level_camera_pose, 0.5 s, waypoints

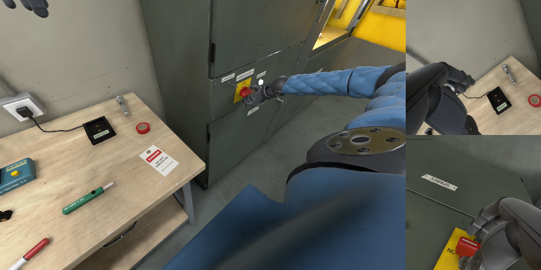R 243 423 701, -38 14 92, 6 99 -13, 34, tips 17 22 124, 26 72 125, 6 72 125, -15 73 121. L -280 34 338, 0 100 0, 65 0 -76, 96, tips 17 13 122, 29 -106 123, 6 -107 125, -18 -107 121. Camera 514, 0 72 69, 100 0 0
R561606425462514592506599487034t500500500i500500500m500500500r500500500 L430509334500600500565500424096t500500500i500500500m500500500r500500500

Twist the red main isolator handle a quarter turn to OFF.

R559606427462514592506599487028t500504500i500496500m500496500r500496500 L430508334500600500565500424096
